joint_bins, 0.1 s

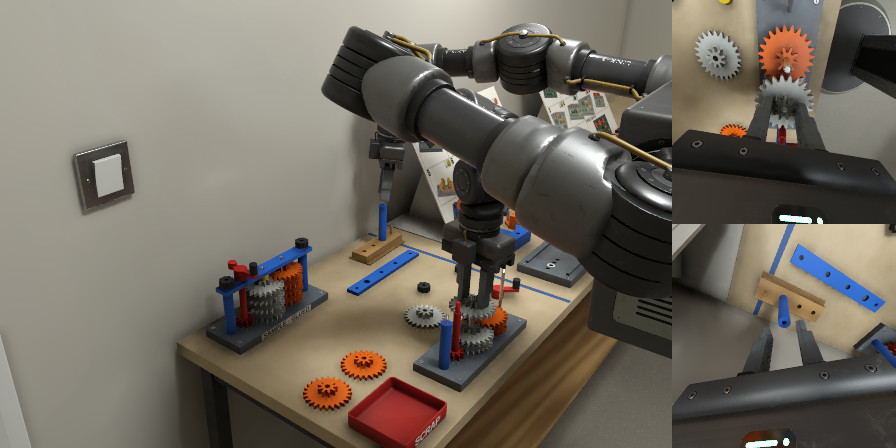R joints 96 8 -117 36 -71 25 82, 714 -224 936, 9 7 -99, -64 77 0, 31. L joints 105 -5 -112 117 -63 3 110, 367 2 910, 0 0 -100, -99 17 0, 30. Torso joints 733. Base. Camera -69 867 1487, 58 -69 -42, -77 -64 -2

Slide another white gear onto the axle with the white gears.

129 128 128 129 127 128 128 72 128 127 126 128 130 127 128 3 126 128 128 128
